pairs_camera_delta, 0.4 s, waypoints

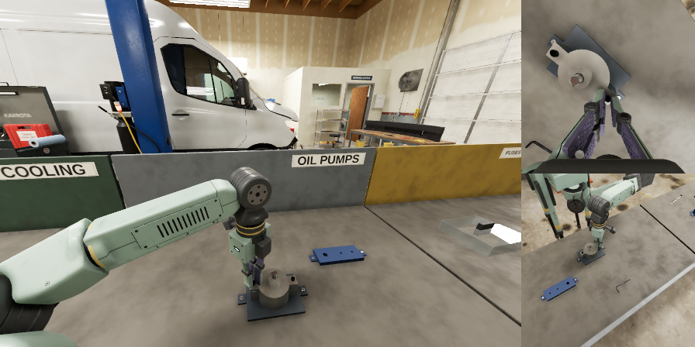R -22 257 431, 0 94 35, -65 27 -71, 8. Base. Camera 464, 0 -94 -35

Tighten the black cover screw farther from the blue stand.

position x=+4 y=-1 z=+2 rotation rx=+0.0 ry=+49.9 rz=+18.9 grip=-8 | base forward=+0 left=+0 turn_left=+0.0
